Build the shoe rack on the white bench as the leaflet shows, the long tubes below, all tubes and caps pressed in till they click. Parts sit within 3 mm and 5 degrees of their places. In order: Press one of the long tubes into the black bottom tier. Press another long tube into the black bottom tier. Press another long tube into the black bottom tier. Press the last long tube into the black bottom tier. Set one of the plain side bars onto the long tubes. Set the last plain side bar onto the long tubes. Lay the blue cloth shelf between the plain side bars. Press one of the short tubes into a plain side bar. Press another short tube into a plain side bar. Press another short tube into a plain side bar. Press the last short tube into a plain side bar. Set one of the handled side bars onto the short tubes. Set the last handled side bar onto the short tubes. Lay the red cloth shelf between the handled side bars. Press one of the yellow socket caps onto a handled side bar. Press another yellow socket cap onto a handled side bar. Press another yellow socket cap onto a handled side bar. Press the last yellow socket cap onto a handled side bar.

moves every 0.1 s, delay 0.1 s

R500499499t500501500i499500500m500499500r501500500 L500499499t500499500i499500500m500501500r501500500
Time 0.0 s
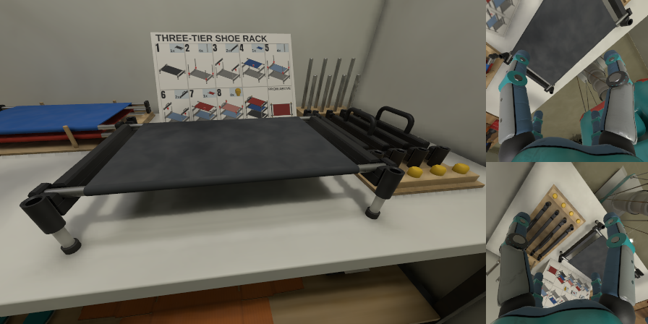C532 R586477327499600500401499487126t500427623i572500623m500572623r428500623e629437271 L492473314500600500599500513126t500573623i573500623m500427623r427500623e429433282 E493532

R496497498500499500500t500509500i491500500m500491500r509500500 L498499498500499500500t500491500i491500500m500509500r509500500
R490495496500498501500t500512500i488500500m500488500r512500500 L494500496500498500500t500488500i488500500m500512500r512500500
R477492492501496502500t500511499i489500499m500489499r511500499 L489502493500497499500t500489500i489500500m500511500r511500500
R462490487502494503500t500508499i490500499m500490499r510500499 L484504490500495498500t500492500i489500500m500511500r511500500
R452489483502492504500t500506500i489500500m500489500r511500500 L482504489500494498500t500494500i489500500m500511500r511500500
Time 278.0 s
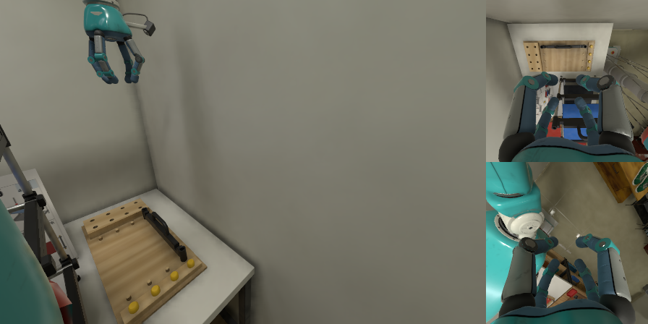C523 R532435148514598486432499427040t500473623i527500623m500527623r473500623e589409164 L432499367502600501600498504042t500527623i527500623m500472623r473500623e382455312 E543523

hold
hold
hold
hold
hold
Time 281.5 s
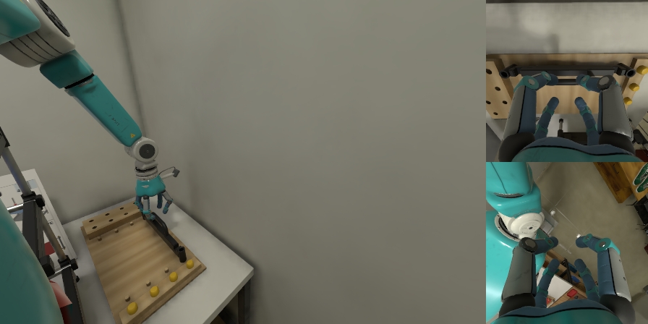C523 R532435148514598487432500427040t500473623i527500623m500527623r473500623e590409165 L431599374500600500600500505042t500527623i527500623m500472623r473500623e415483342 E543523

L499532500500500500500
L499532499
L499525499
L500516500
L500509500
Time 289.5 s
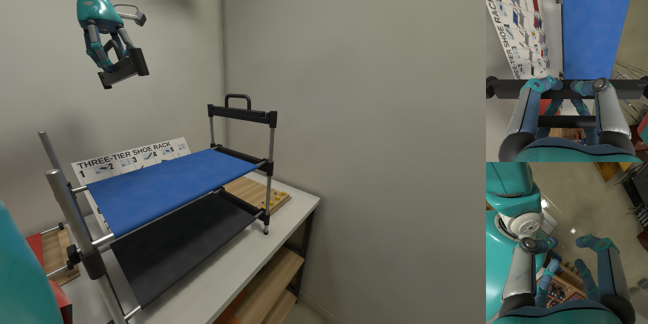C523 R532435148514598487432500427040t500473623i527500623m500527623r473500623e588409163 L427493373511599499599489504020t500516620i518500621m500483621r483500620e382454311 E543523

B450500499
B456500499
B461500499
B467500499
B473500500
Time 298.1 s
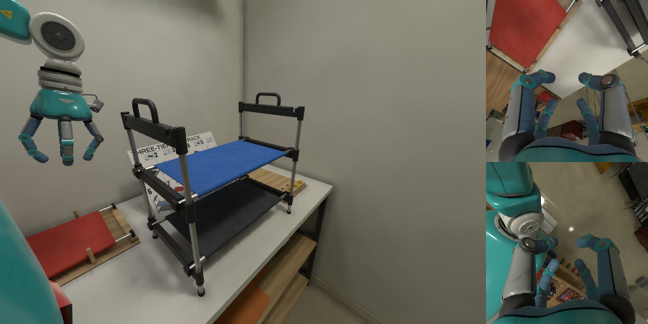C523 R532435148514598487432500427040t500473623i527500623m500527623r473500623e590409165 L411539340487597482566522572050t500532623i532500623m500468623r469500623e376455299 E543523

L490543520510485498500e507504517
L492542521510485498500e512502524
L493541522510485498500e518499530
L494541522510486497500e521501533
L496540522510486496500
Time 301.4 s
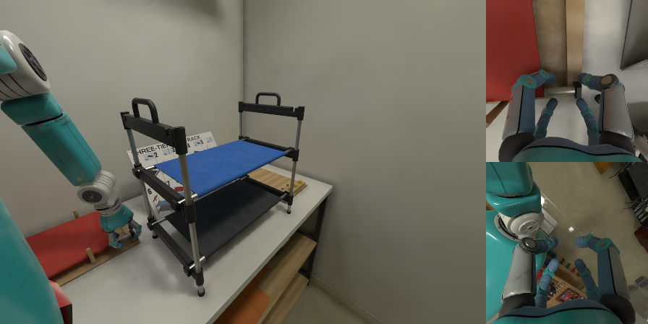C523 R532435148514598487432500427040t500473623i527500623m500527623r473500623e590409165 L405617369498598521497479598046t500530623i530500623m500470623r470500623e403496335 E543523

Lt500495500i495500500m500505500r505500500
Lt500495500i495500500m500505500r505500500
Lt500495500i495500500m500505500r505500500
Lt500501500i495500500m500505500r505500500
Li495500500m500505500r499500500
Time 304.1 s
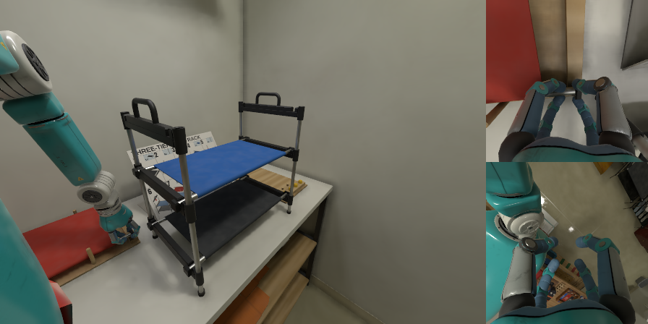C523 R532435148514598487432500427040t500473623i527500623m500527623r473500623e590409165 L405617369498598520497480598019t500519621i512500621m500487621r478500622e404496335 E543523

L499488502500500501500
L500484502i458499450m500543450r547499447e503486505
L500479502e499482503
L500477500i458499450m500543448r547499448e493481499
L499476500e493479498
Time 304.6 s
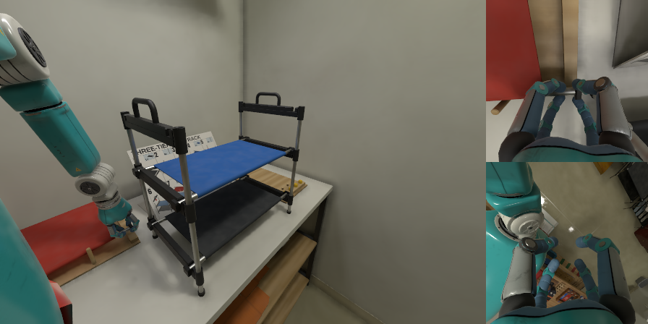C523 R532435148514598487432500427040t500473623i527500623m500527623r473500623e590409165 L405610369498598520497480598019t500519621i511500621m500486622r479500622e403489336 E543523

L499477499e494481498
L500480499e495483498
L500485499e497488498
L500491500e499494499
L500496500499500502500e500498500
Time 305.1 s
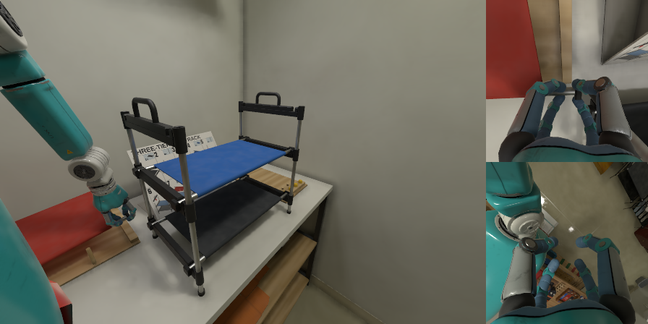C523 R532435148514598487432500427040t500473623i527500623m500527623r473500623e590409165 L405600369498598521496479598019t500519620i511500621m500486622r479500622e400479335 E543523

Le502500501
hold
Lt500467473i459499450r546499448
Li459499450r546499448
Li458499451r546499448
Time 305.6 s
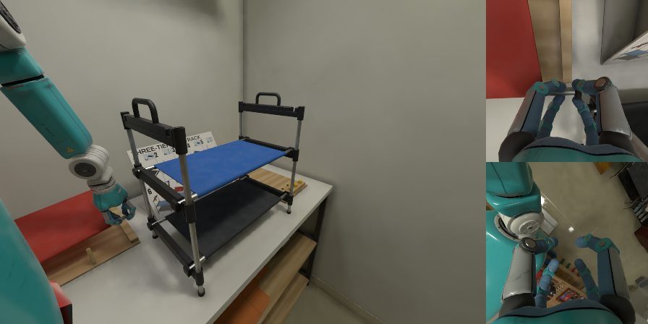C523 R532435148514598487432500427040t500473623i527500623m500527623r473500623e590409165 L405599369498598520497480598019t500519620i511500621m500486622r479500622e400479335 E543523

Lt500467474i458499451m500544447r546499448
L500498499i458499451r546499448
L500499498i459499451r546499448
Li459499450r546499447
Li459498450m499544446r546499447
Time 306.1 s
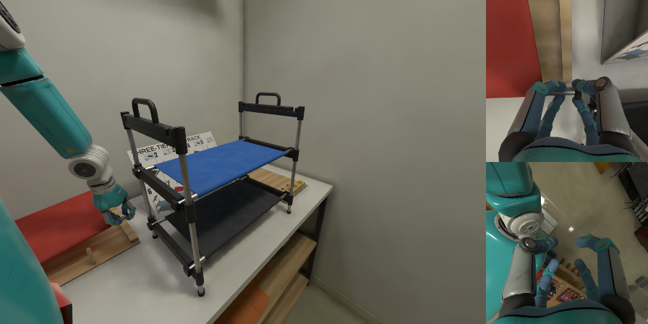C523 R532435148514598487432500427040t500473623i527500623m500527623r473500623e590409165 L405599369498598520497480598019t500519620i511500621m500486622r479500622e400479334 E543523

Li459498450r546499447
Li459498450r546499447
L500500499499500502500i459498451r546499447
L500503499498500501500i459498450r546499447
L499507500497500501500i459498450r546499447e505510503
L499512501496500501500i459498451r546498447e505515503
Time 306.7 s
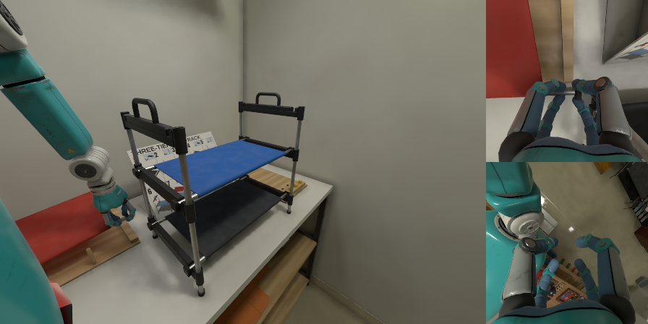C523 R532435148514598487432500427040t500473623i527500623m500527623r473500623e590409165 L405601369498598519497481598019t500519620i511500621m500486622r479500622e400480335 E543523

L498515500495500501500i459498451m499544445r546498447
L499515501495500501500t500467475i459498451r546498447
L499515500494500501500i459498451r546498447
L499516500494500501500i459498451r546498447
L498516500495500501500i459498451r546498447
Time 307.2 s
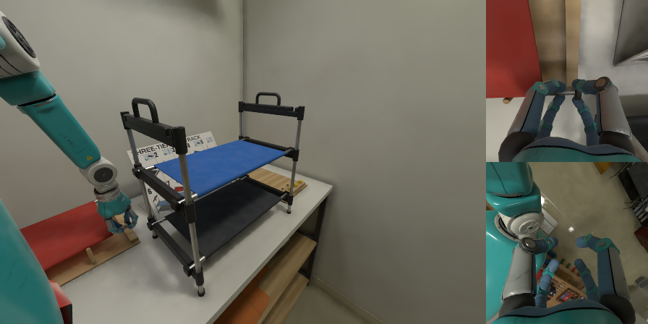C523 R532435148514598487432500427040t500473623i527500623m500527623r473500623e590409165 L405610369499600509496491599019t500519621i511500621m500486622r479500622e401491335 E543523

L498515500496500501500i459498451r546498447
L499513500497500501500i459498451r546498447
L500508501499500502500i459498451r546498446
L500504501501500502500i459498451m499544444r546498446
Li459498451r546498446
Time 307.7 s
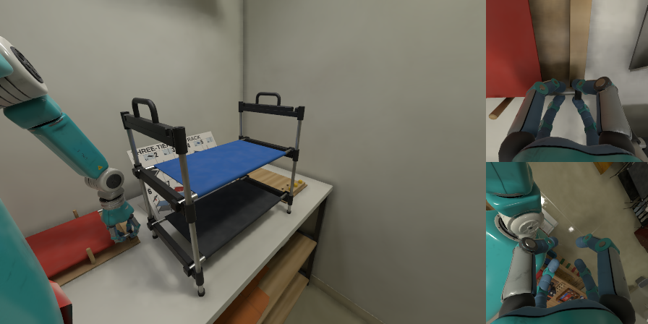C523 R532435148514598487432500427040t500473623i527500623m500527623r473500623e590409165 L405617369499600504496495600019t500519621i511500622m500487622r479500622e402499333 E543523

Li459498451r546498446
Li459498451r546498446
Li459498452m499543445r546498446
L499499500500500500500t500481490i473498480m499530477r532498478
Lt500499500i499500500m500501500r501500500
Lt500501500i501500500m500499500r499500500
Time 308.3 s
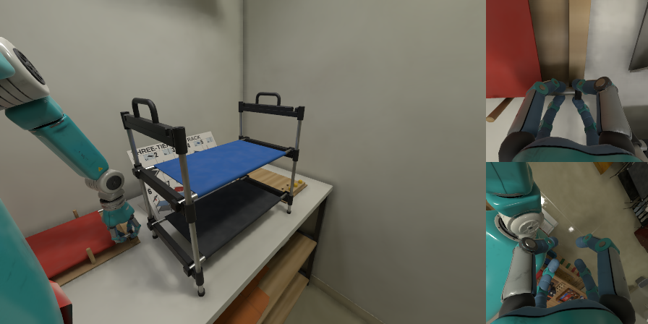C523 R532435148514598487432500427040t500473623i527500623m500527623r473500623e590409165 L405617369499600506496494600019t500520621i512500622m500486622r479500622e402499333 E543523

Lt500502500i502500500m500498500r497500500
Lt500503500i502500499m500498499r497500500
Lt500509500i512500499m500489499r492500500
Lt500520501i526500500m500476499r482500500
Lm500477500r485500501
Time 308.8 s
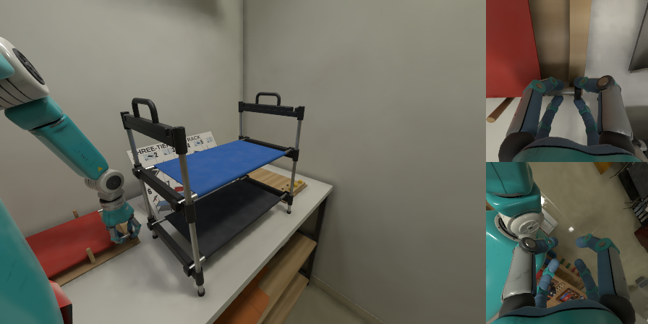C523 R532435148514598487432500427040t500473623i527500623m500527623r473500623e590409165 L405617369499600506496494600036t500528622i520500622m500478622r472500622e402499333 E543523

Lt500508501i515500501m500487501r492500501
Lt500499501i505500501
Lr501500500
Lm500501500
Li502500500
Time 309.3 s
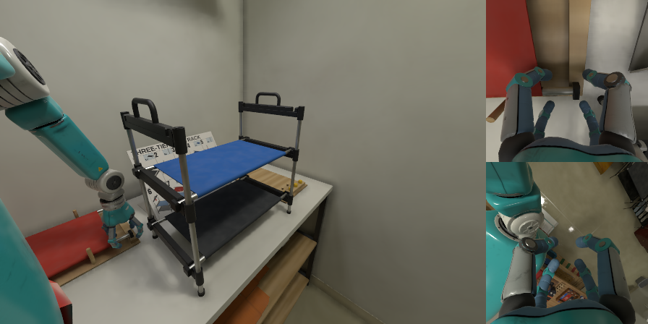C523 R532435148514598487432500427040t500473623i527500623m500527623r473500623e590409165 L405617369498600506496494600063t500538623i538500623m500461623r461500623e402499334 E543523

hold
hold
L500493499t500495500i495500500m500505500r505500500
L500484499i495500500
L500474500t500495500i495500500m500505500r505500500
L501469500t500499500i498500500m500502500r502500500
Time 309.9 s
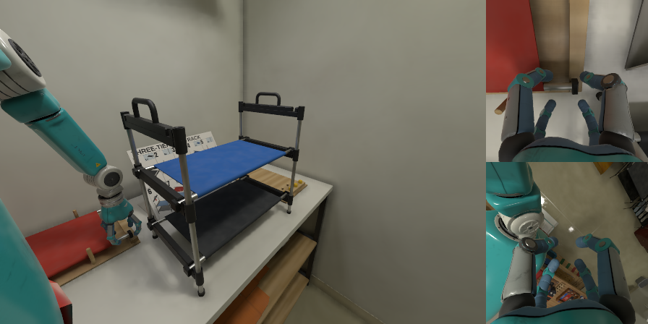C523 R532435148514598487432500427040t500473623i527500623m500527623r473500623e590409165 L405611369498600506496494600054t500533623i535500623m500466623r466500623e401493334 E543523

L501474500t500492498i488500497m500511497r511500497
L500484499t500499500i497500500m500502500r502500500
L500492500t500494498i491500498m500509498r509500498
Lt500503501i503500501m500497501r497500501
hold
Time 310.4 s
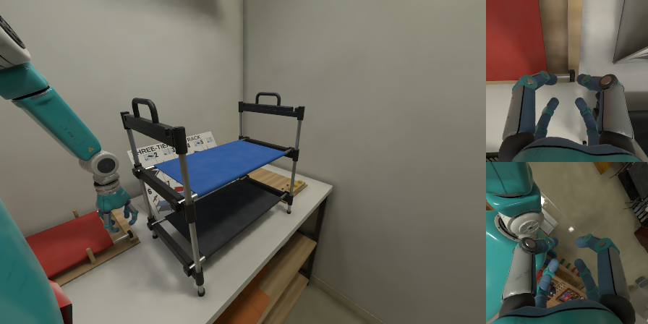C523 R532435148514598487432500427040t500473623i527500623m500527623r473500623e590409165 L405604369498600506496494600041t500528622i527500622m500473622r473500622e399485334 E543523

hold
hold
L499503499503500500500
L498507498506500500500
L499510497507500500500
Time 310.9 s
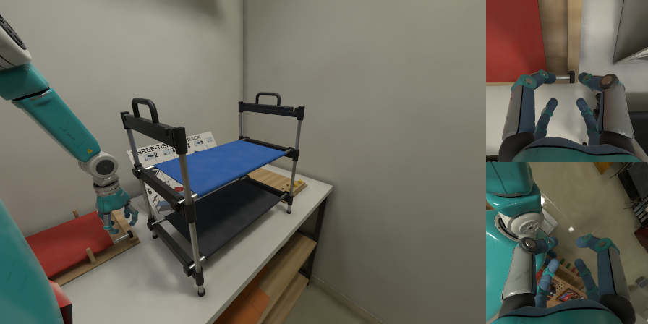C523 R532435148514598487432500427040t500473623i527500623m500527623r473500623e590409165 L404605369498599510496490599049t500531623i531500623m500469623r469500623e400486334 E543523

L500511497506501500500
L502513495504501499500e499512498
L500512496505500499500e483518487
L496512499505500500500e485518487
L496514502e497518494
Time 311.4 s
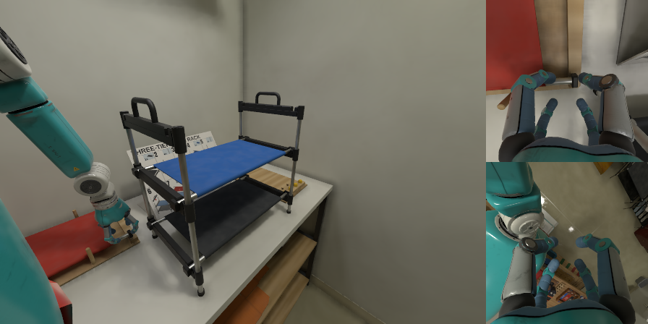C523 R532435148514598487432500427040t500473623i527500623m500527623r473500623e590409165 L404612367499598520497480598049t500532623i531500623m500469623r469500623e398492332 E543523

L500514501e504516499
L501508501
L500503501
hold
hold
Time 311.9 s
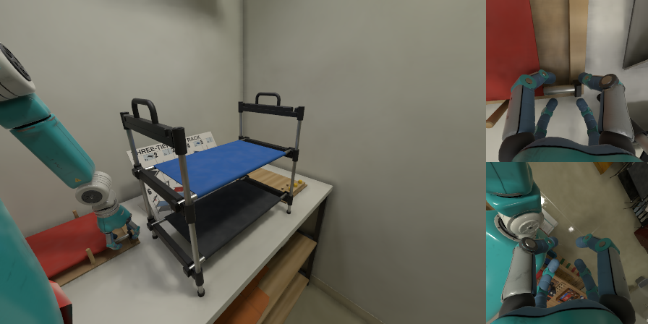C523 R532435148514598487432500427040t500473623i527500623m500527623r473500623e590409165 L404617368499598520497480598049t500532623i531500623m500469623r469500623e399497332 E543523

hold
hold
hold
Lt500495500i495500500m500504500r504500500
hold
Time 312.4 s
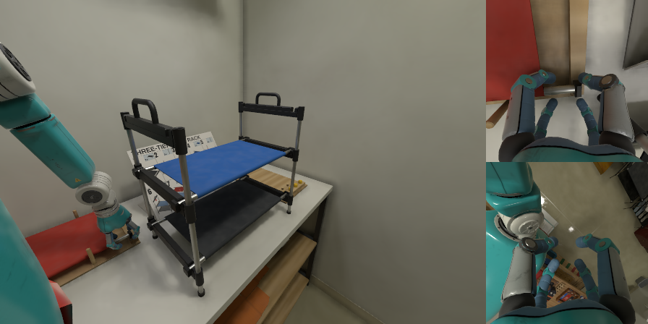C523 R532435148514598487432500427040t500473623i527500623m500527623r473500623e590409165 L404617368499598520497480598047t500531623i531500623m500469623r469500623e399497332 E543523

Lt500495500i495500500m500504500r504500500
Lt500499500i495500500m500504500r504500500
Li495500500m500504500r504500500
Lt500501500i495500500m500504500r504500500
Li495500500m500504500r504500500
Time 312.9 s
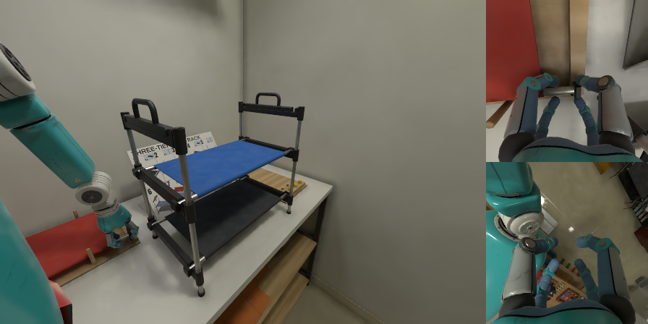C523 R532435148514598487432500427040t500473623i527500623m500527623r473500623e590409165 L404617368499598520497480598038t500527623i524500623m500475623r475500623e399497332 E543523

Li495500500m500504500r504500500
Li495500500m500504500r504500500
Li495500500m500504500r500500501
Li495500500m500504500r499500500
Li499500500m500504501
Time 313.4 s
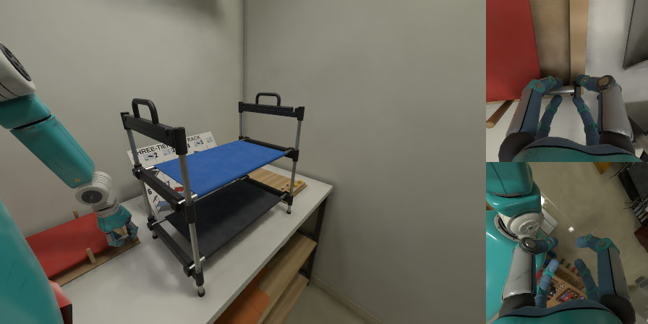C523 R532435148514598487432500427040t500473623i527500623m500527623r473500623e590409165 L404617368499598520497480598033t500527623i518500624m500480623r478500624e399497332 E543523

Li501500499m500504500
Lm500505500
Lt500498500i496500499m500504499r504500499
Lt500480491i472500483m500527483r528500485
Lt500466478i457500461m500541460r543500464
Lt500462469i455500445m500544445r546500449
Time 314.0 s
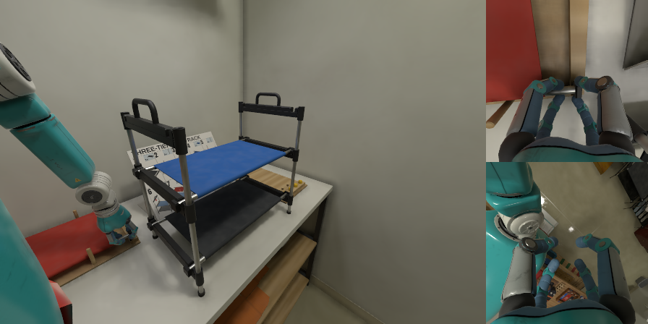C523 R532435148514598487432500427040t500473623i527500623m500527623r473500623e590409165 L404617368499598520497480598021t500523622i514500622m500488622r480500622e399497332 E543523

Li456500446m500542447r546500448
Lt500465471i457500448m500542448
Lt500466473i457500449m500542449
hold
hold
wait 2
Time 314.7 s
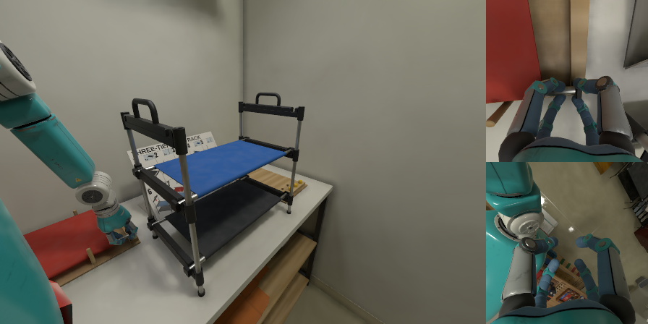C523 R532435148514598487432500427040t500473623i527500623m500527623r473500623e590409165 L404617367499598520497480598019t500521621i513500621m500488621r480500622e399497332 E543523

L499498503
hold
Lr546500446
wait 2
L499496502
L499493502
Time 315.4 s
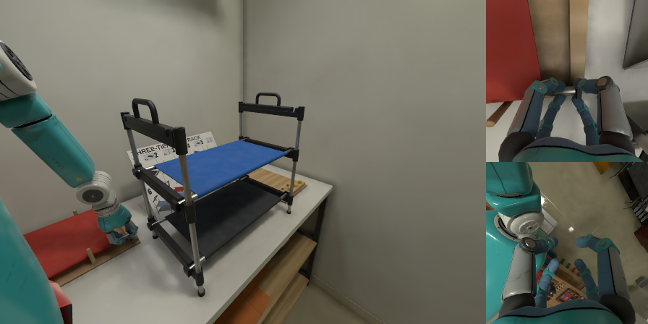C523 R532435148514598487432500427040t500473623i527500623m500527623r473500623e590409165 L404617368499598520497480598020t500521621i513500621m500488621r480500622e399497332 E543523

L499489501500500501500
L499485500
L499480501
L499477500
L500476500
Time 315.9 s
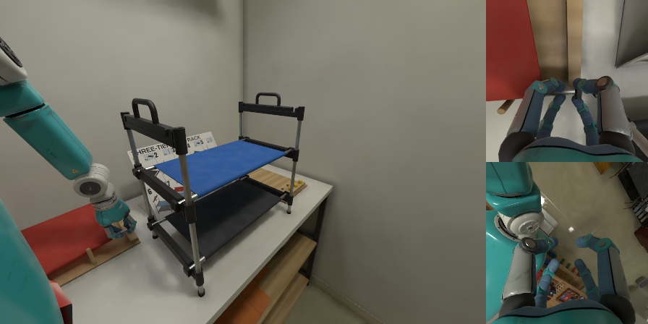C523 R532435148514598487432500427040t500473623i527500623m500527623r473500623e590409165 L404611368499598520497480598019t500521621i513500621m500488622r480500622e397491332 E543523

L500477500t500467475i457499449m499542449r545499448
L500481500
L500486500
L500492500499500502500i457499448m499542448r545499448
hold
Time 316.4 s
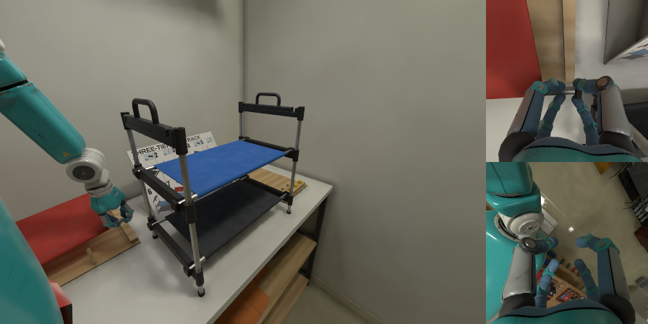C523 R532435148514598487432500427040t500473623i527500623m500527623r473500623e590409165 L404600368499598520497480598019t500521620i513500622m500488622r480500622e394481330 E543523

L499498499
hold
hold
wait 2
Lt500467476i457499448m499542448r545499448
L500498499i457499448m499542448r545499447
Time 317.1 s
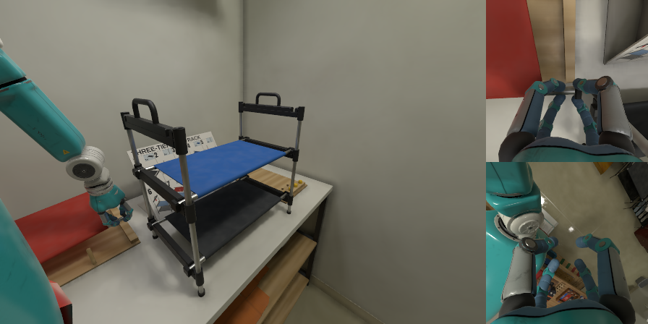C523 R532435148514598487432500427040t500473623i527500623m500527623r473500623e590409165 L404600368498598520497480598019t500521620i513500622m500488622r480500622e394481330 E543523

L501498498
Li457499448m499542448r545499447
L500499500i457499448m499542448r545499447
Li457499448m499542448r545499447
Li457499448m499542448r545499447
L500501500499500501500i457499448m499542448r545499447
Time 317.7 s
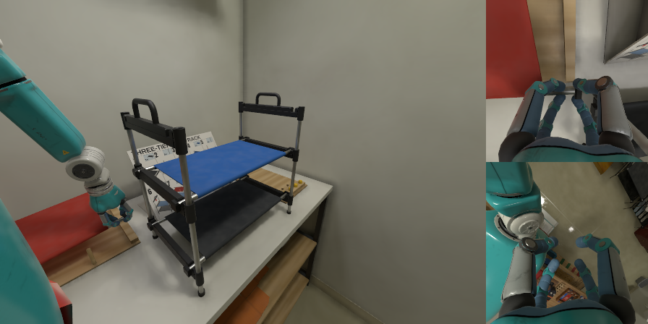C523 R532435148514598487432500427040t500473623i527500623m500527623r473500623e590409165 L404600368498598520497480598019t500521620i513500622m500488622r480500622e394481330 E543523

L499505500498500501500t500468477i457499448m499542448r545499447
L499510500496500501500i457499448m499542448r545499447
L499513501495500501500i457499448m499542448r545499447
L499514501495500502500i458499448m499542448r545499447
L499515501495500502500i458499448m499542448r545499447
